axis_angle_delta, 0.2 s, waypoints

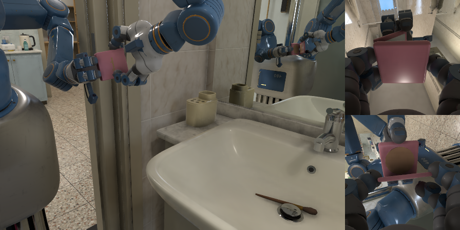R 306 -217 1127, -18 90 -40, 2 -41 -91, 51, tips 0 -38 115, 16 41 117, -15 29 115. L 300 -156 1108, 18 -95 24, 98 19 0, 58, tips 0 41 115, 16 -39 117, -14 -40 117. Camera -6 -704 1196, 66 67 -33, 72 -69 2

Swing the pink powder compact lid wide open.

right position: -1.5 -1.2 0.2; rotation: -0.62 0.74 -0.25 4.0; gripper: 2.1; thumb: 0.0 1.8 -0.6; index: -0.1 -2.0 -0.5; middle: -0.1 -0.6 -0.2
left position: 0.0 0.1 0.1; rotation: -0.74 0.51 -0.43 0.2; gripper: 4.3; thumb: 0.0 -2.0 -0.6; index: -0.2 1.6 -0.4; middle: -0.1 1.6 -0.4
